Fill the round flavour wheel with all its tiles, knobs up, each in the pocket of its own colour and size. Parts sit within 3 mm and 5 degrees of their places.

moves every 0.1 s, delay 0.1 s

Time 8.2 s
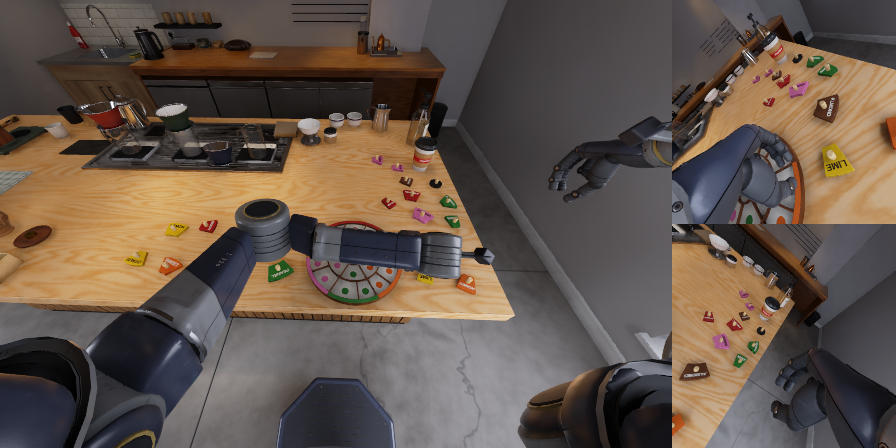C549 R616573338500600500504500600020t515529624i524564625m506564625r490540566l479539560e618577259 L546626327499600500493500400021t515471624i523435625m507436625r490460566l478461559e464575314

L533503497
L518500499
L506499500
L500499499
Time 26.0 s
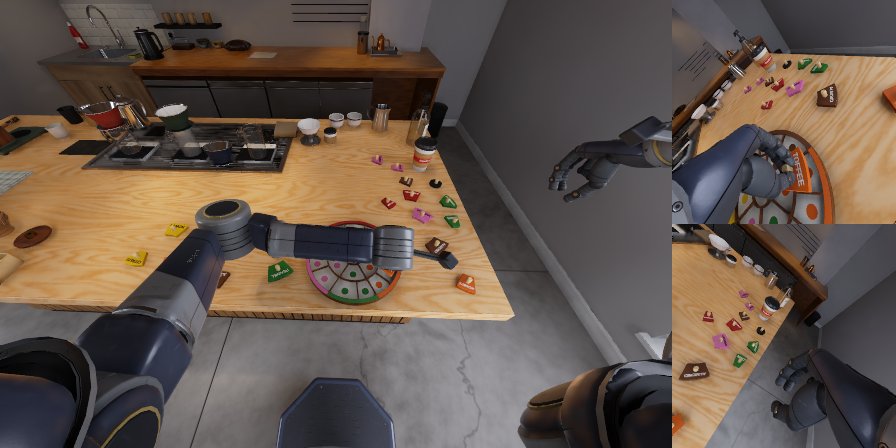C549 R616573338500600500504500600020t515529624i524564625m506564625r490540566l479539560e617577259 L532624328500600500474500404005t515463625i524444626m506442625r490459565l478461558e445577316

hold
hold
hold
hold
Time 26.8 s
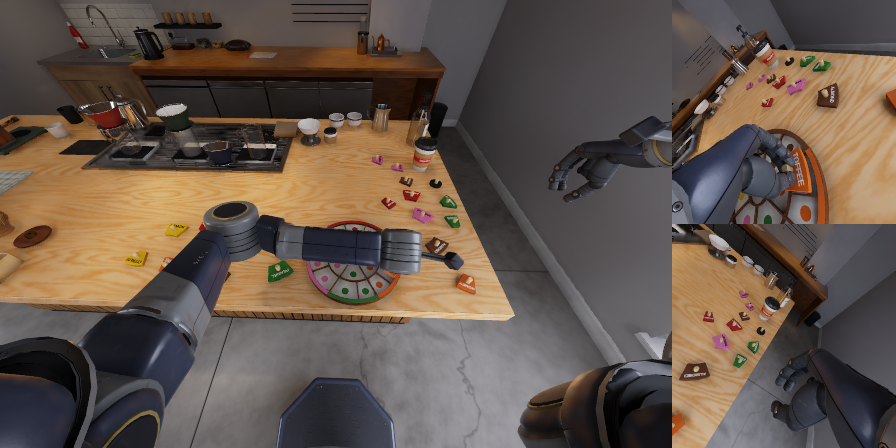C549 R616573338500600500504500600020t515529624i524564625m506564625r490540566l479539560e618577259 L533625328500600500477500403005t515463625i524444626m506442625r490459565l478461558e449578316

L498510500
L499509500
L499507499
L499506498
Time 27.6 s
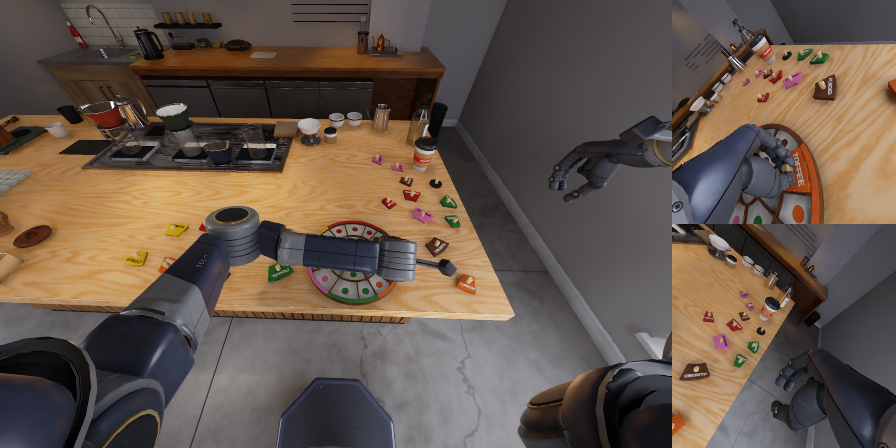C549 R616573338500600500504500600020t515529624i524564625m506564625r490540566l479539560e618577259 L533632328500600500477500403005t515463625i524444626m506442625r490459565l478461558e448580315

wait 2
Lt499498500
Lt500499500m500501500
Lt500501500i500499500m500499500
Lt500502500i500497500m500497500
Lt500504500i500496500m500496500
Lt500504500i500496500m500496500
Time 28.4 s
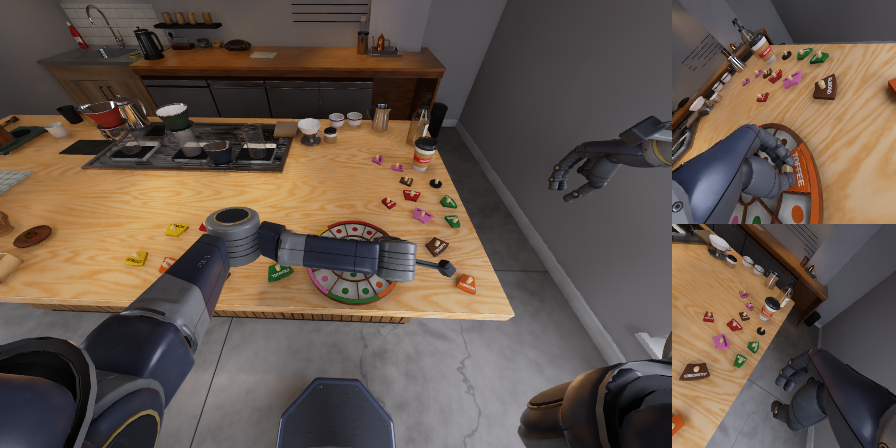C549 R616573338500600500504500600020t515529624i524564625m506564625r490540566l479539560e618577259 L533632328500600500477500403007t515464625i524443626m506441625r490459565l478461558e448580315

Lt500504500i500497500m500499500
Lt500504500
hold
hold
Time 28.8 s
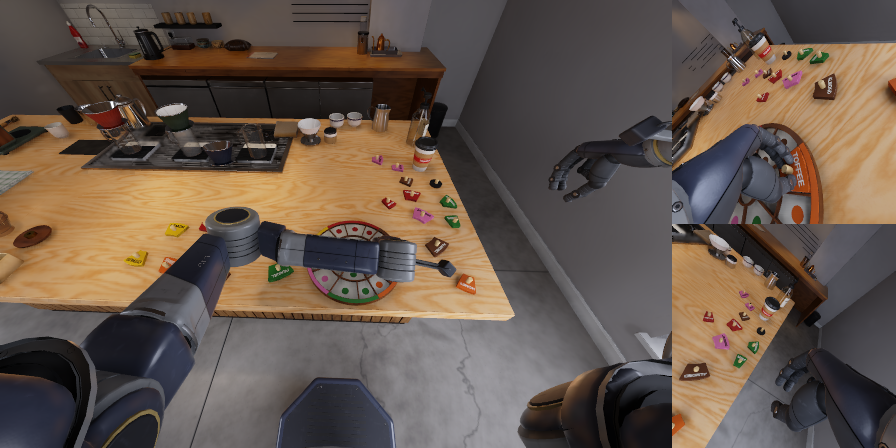C549 R616573338500600500504500600020t515529624i524564625m506564625r490540566l479539560e618577259 L533632328500600500477500403014t515468625i524439625m506438625r490459565l478461558e448580315

Lt501501500
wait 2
L499496499t500504499i500496500m500497500r500500501l500500501
L499490499
L499483499t499501500
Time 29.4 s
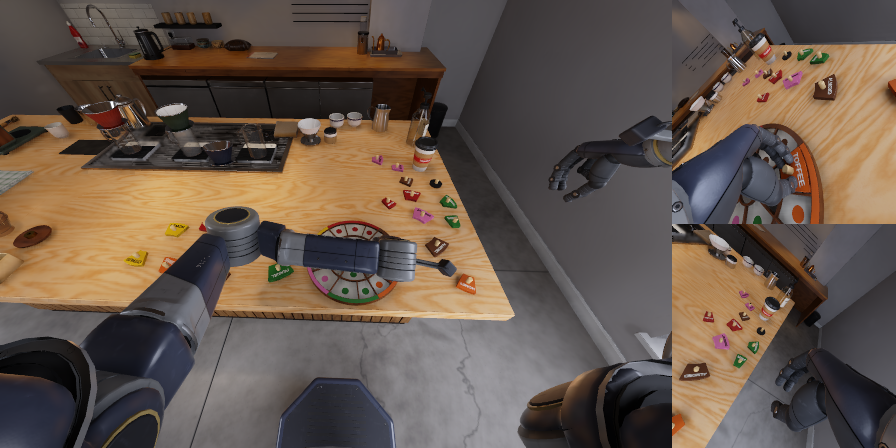C549 R616573338500600500504500600020t515529624i524564625m506564625r490540566l479539560e618577259 L533631328500600500477500403019t516471624i524437625m506437625r490459565l478461559e448580315

L497479499e499490503
L491482499e493490503
L482488499t500499500e483493503
L466494500500501500500
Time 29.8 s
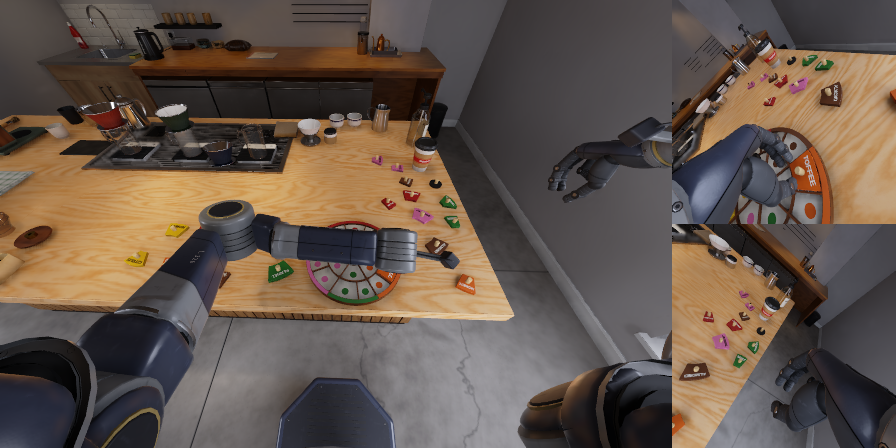C549 R616573338500600500504500600020t515529624i524564625m506564625r490540566l479539560e617577259 L530624328500600500477500403021t515472625i524435625m506436625r490459566l478461559e447577316

L452498500
L447500500500501500500e446504491
L446500499500502500500e445499487
L447499499500502500500e444498482
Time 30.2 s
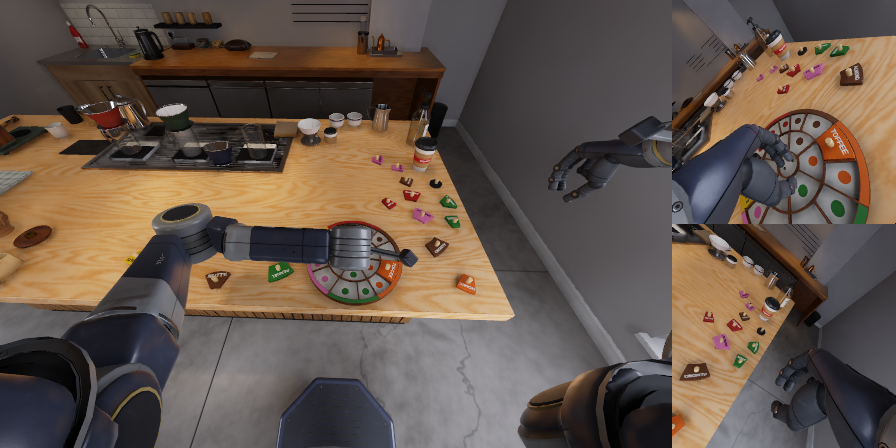C549 R616573338500600500504500600020t515529624i524564625m506564625r490540566l479539560e618577259 L510623329500600500475500403021t515471624i524435625m506436625r490459566l478461559e428578314

L448499499500502500500e444498476
L448500500500502500500e445496470
L447500500500502501500e446494464
L446501500500502501500e450493458
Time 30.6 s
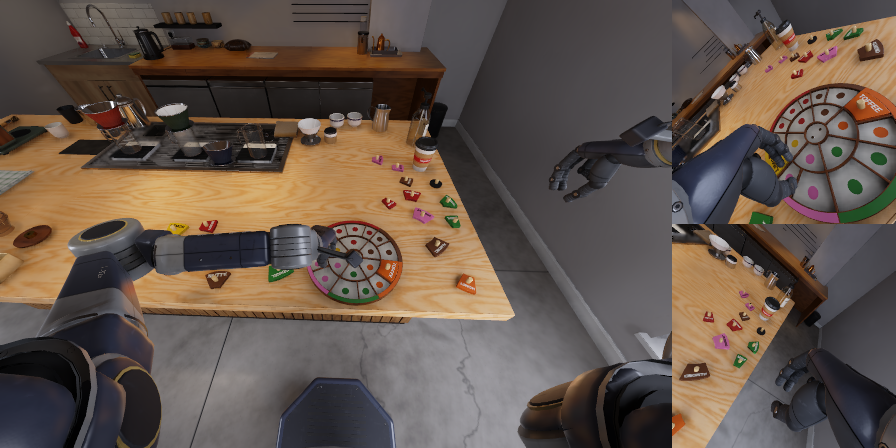C549 R616573338500600500504500600020t515529624i524564625m506564625r490540566l479539560e618577259 L487623329500600501472501404021t515471624i524435625m506436625r490459566l478461559e403576303

L447503500500502500500e453492452
L448506500e459492449
L451508500499501500500e467490451
L464507499
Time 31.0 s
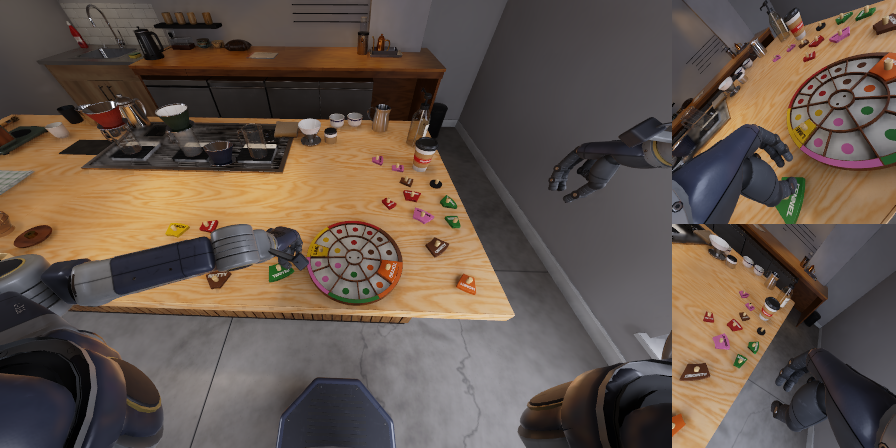C549 R616573338500600500504500600020t515529624i524564625m506564625r490540566l479539560e618577259 L464625330500600500469500405021t515471624i524435625m506436625r490459566l478461559e382573283

L479505500
L491502500
hold
hold
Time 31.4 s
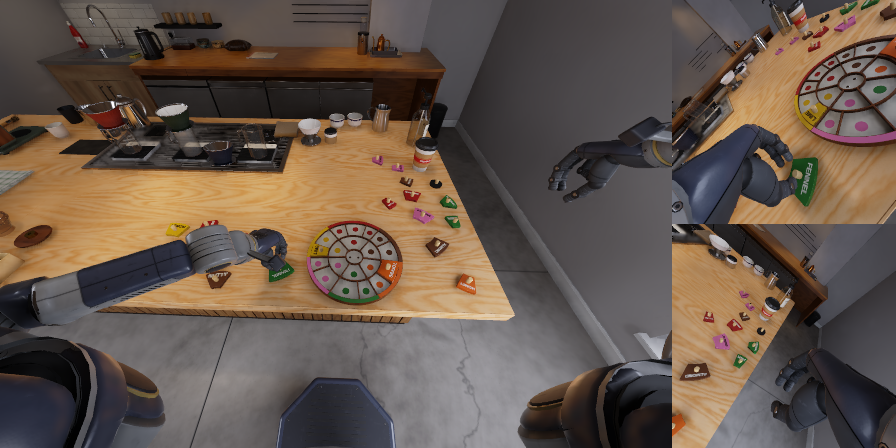C549 R616573338500600500504500600020t515529624i524564625m506564625r490540566l479539560e618577259 L456627330500600500469500405021t515471624i524435625m506435625r490459566l478461559e376571271

hold
hold
L499502499
L500505499
L500508499
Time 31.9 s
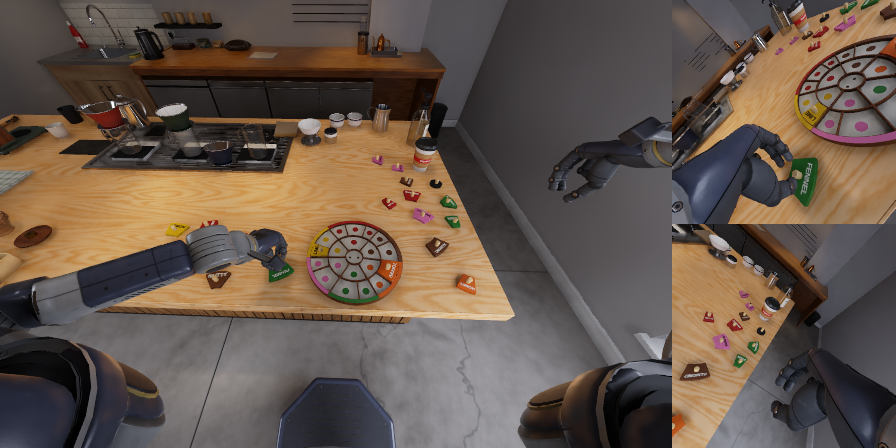C549 R616573338500600500504500600020t515529624i524564625m506564625r490540566l479539560e618577259 L456627330500600500469500405021t515471624i524435625m506436625r490459566l478461559e376571271

L500511499
L499511500
L499510499
L499507499
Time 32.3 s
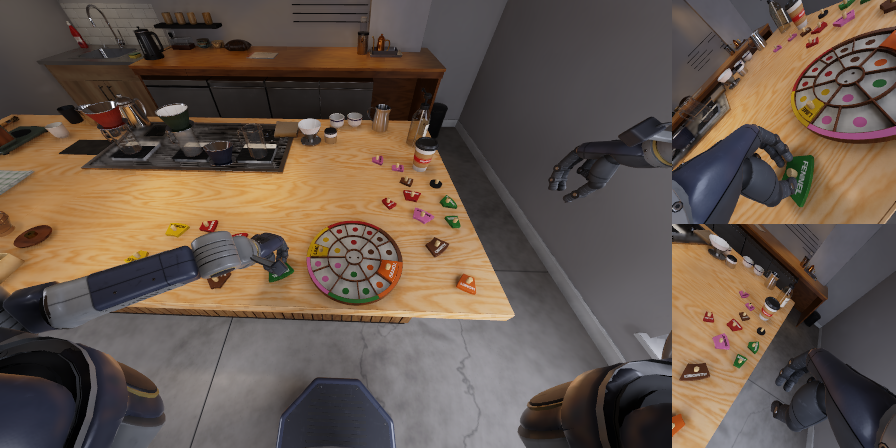C549 R616573338500600500504500600020t515529624i524564625m506564625r490540566l479539560e618577259 L456632330500600500469500405021t515471624i524435625m506435625r490459566l478461559e376574271

L500505499
hold
hold
hold
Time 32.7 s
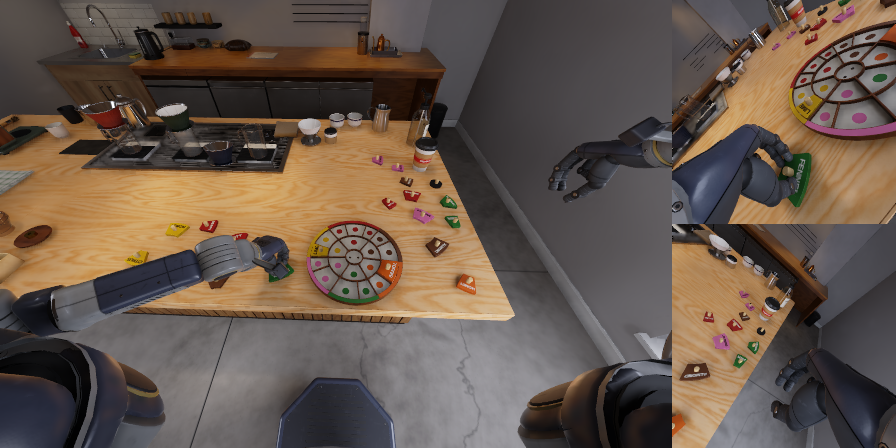C549 R616573338500600500504500600020t515529624i524564625m506564625r490540566l479539560e618577259 L456634330500600500469500405021t515471624i524435625m506435625r490459566l478461559e377576270

Lt500495500i500505500m500505500
hold
Lt500495500i500506500m500505500
Lt500495500i500506500m500505500
Lt500495500i500506500m500505500
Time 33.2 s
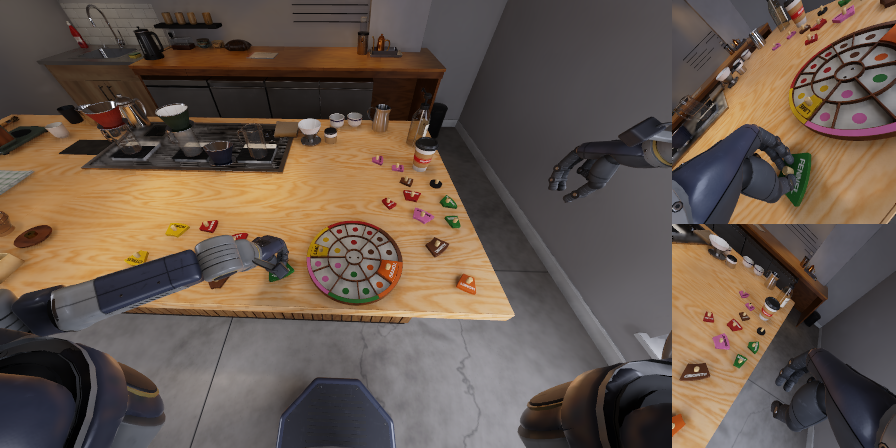C549 R616573338500600500504500600020t515529624i524564625m506564625r490540566l479539560e618577259 L456634330500600500469500405011t515466625i524441626m506441625r490459566l478461559e377576270

Lt500495500i499506500m500505500
Lt500501500i499506500m500500499
Lt500498499i499501499m500501499
L499498499r500500499l501500499
